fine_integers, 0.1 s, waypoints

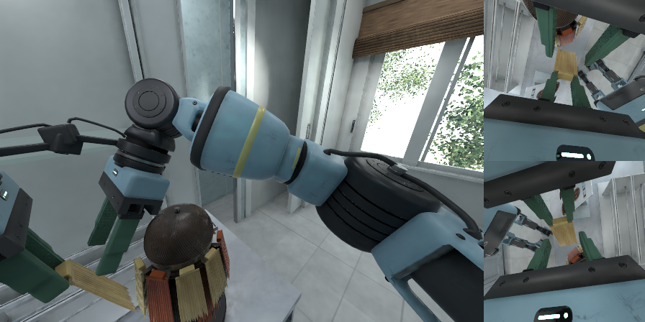R 392 171 411, -37 38 -85, 72 70 0, 55. L 358 206 410, 15 -16 -98, -72 -70 1, 27. Base. Camera 211 -7 601, 94 -7 -34, -7 -100 0
39249,17058,41104,-10199,-24056,-2864,5463,35761,20586,41035,27967,-11823,3037,2681,0,0,0

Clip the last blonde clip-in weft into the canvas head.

38598,17694,39783,-10351,-23962,-2995,5462,35738,20618,41130,28028,-11727,3115,1481,6,-8,-2
